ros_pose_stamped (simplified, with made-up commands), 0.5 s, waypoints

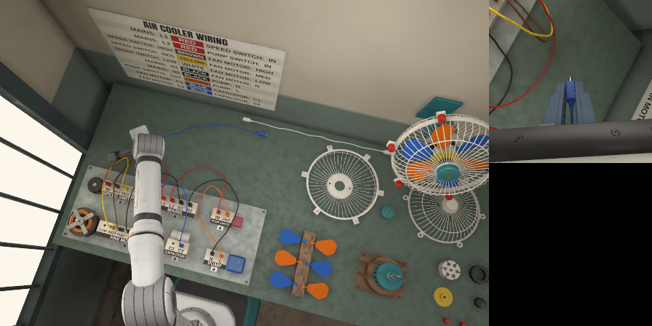R 586 273 158, 25 40 -88, 72 53 45, 11. Base. Camera 305 -116 1255, 26 6 -96, 24 -97 0
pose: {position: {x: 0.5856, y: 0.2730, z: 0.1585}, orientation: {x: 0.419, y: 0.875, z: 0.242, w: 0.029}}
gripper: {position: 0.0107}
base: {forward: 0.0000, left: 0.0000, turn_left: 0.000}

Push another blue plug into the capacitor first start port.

pose: {position: {x: 0.5828, y: 0.2730, z: 0.1604}, orientation: {x: 0.419, y: 0.874, z: 0.243, w: 0.031}}
gripper: {position: 0.0000}
base: {forward: -0.0934, left: 0.0000, turn_left: 0.000}
